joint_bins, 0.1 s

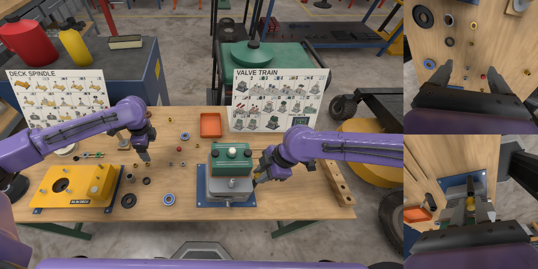R joints 132 60 31 131 -63 -57 -21, 373 -192 149, -1 26 -97, -100 -2 0, 23. L joints 79 53 90 105 -68 -100 -5, 487 212 131, 0 0 -100, 100 2 0, 80. Torso joints 808. Base. Camera 124 1 715, 60 1 -80, 1 -100 0

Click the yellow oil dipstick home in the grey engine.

127 127 127 128 126 130 128 0 128 128 128 128 128 128 128 218 128 128 128 128
